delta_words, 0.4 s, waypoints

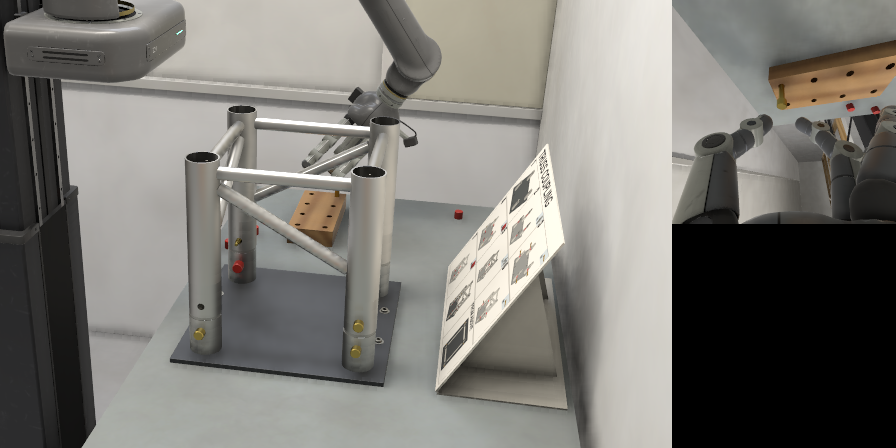R 35 661 1805, -51 84 17, -40 -5 -92, 30, tips 0 -28 176, 30 123 159, 0 26 178, -30 124 158. Base. Camera 775, 2 41 91, 100 -4 0

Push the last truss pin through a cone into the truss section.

R right 1 down 7 tipaway 0 close 1t500499500i500502498m500500500r500501499 B500500500
